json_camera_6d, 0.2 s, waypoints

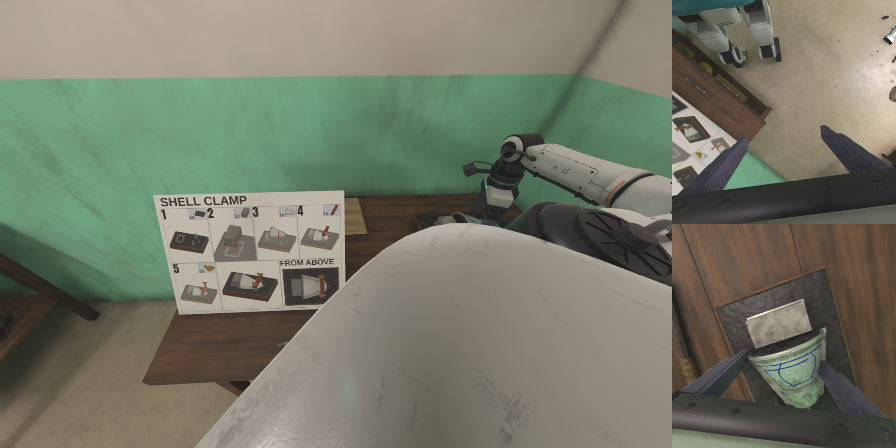R 414 19 678, 0 73 68, 37 -63 68, 124. L -425 177 182, 0 72 70, -62 55 -57, 128. Base. Head -52 44. Camera 561, 0 -72 -70
{"right": {"position": [0.414, 0.019, 0.678], "rotation": [-0.928, -0.254, 0.273, 0.373, -0.632, 0.679], "gripper": 0.124}, "left": {"position": [-0.425, 0.177, 0.182], "rotation": [0.788, 0.428, -0.442, -0.615, 0.548, -0.567], "gripper": 0.128}, "base": [0.000, 0.000, 0.000], "head": [-0.907, 0.768]}

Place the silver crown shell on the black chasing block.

{"right": {"position": [0.413, 0.021, 0.680], "rotation": [-0.928, -0.254, 0.273, 0.373, -0.635, 0.677], "gripper": 0.114}, "left": {"position": [-0.425, 0.177, 0.182], "rotation": [0.788, 0.427, -0.442, -0.615, 0.549, -0.566], "gripper": 0.128}, "base": [0.000, 0.000, 0.000], "head": [-0.906, 0.768]}
